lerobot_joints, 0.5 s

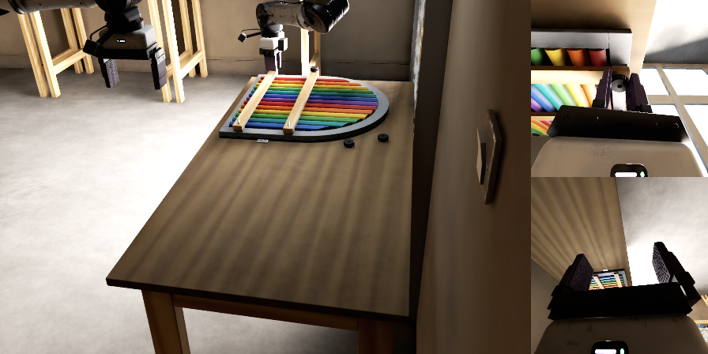R joints 65 7 -85 93 65 -92 84, 442 74 298, 0 0 -100, 0 -100 0, 94. L joints -20 25 -128 87 -31 -82 -143, -341 160 59, 0 0 -100, -99 16 0, 25. Torso joints 619. Base. Camera 1387 594 669, -83 -23 -50, -24 97 -6
{"right_j1.pos": 65.0, "right_j2.pos": 6.8, "right_j3.pos": -85.4, "right_j4.pos": 92.5, "right_j5.pos": 65.2, "right_j6.pos": -92.4, "right_j7.pos": 84.2, "right_grip.pos": 100, "left_j1.pos": -20.5, "left_j2.pos": 24.9, "left_j3.pos": -128.0, "left_j4.pos": 86.6, "left_j5.pos": -31.5, "left_j6.pos": -81.5, "left_j7.pos": -143.5, "left_grip.pos": 26, "t1.pos": 618.8, "forward.pos": 0.0, "left.pos": 0.0, "turn_left.pos": 0.0}

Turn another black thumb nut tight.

{"right_j1.pos": 65.0, "right_j2.pos": 6.8, "right_j3.pos": -85.4, "right_j4.pos": 92.5, "right_j5.pos": 65.2, "right_j6.pos": -92.4, "right_j7.pos": 84.2, "right_grip.pos": 100, "left_j1.pos": -20.5, "left_j2.pos": 24.9, "left_j3.pos": -127.8, "left_j4.pos": 86.7, "left_j5.pos": -31.4, "left_j6.pos": -81.5, "left_j7.pos": -143.3, "left_grip.pos": 42, "t1.pos": 618.8, "forward.pos": 0.0, "left.pos": 0.0, "turn_left.pos": 0.0}
